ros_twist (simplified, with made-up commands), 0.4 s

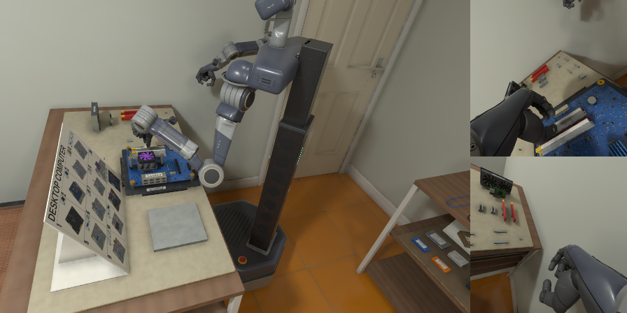R 422 -193 183, 0 0 -100, 100 0 0, 9, tips 17 30 107, 18 65 108, 7 43 74, -10 41 66, -21 39 59. L 410 302 95, 7 -9 -99, -70 70 -12, 14, tips 15 -33 124, 24 -61 126, 6 -61 126, -10 -40 65, -21 -39 59. Base. Camera -254 1107 797, 26 -77 -58, -90 -41 14

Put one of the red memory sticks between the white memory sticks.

right_twist: {linear: {x: 0.000, y: 0.000, z: 0.000}, angular: {x: 0.00, y: 0.00, z: 0.00}}
right_gripper: {position: 0.009}
right_thumb: {thumb_x: 0.000, thumb_y: 0.000, thumb_z: 0.000}
right_index: {index_x: 0.000, index_y: 0.000, index_z: 0.000}
right_middle: {middle_x: 0.000, middle_y: 0.000, middle_z: 0.000}
right_ring: {ring_x: 0.000, ring_y: 0.000, ring_z: 0.000}
right_little: {little_x: 0.000, little_y: 0.000, little_z: 0.000}
left_twist: {linear: {x: 0.016, y: -0.011, z: 0.003}, angular: {x: 0.00, y: 0.00, z: 0.00}}
left_gripper: {position: 0.016}
left_thumb: {thumb_x: 0.000, thumb_y: 0.005, thumb_z: 0.001}
left_index: {index_x: 0.000, index_y: -0.005, index_z: 0.000}
left_middle: {middle_x: 0.000, middle_y: -0.005, middle_z: 0.000}
left_ring: {ring_x: 0.000, ring_y: 0.000, ring_z: 0.000}
left_little: {little_x: 0.000, little_y: 0.000, little_z: 0.000}
cmd_vel: {linear: {x: 0.000, y: 0.000}, angular: {z: 0.000}}
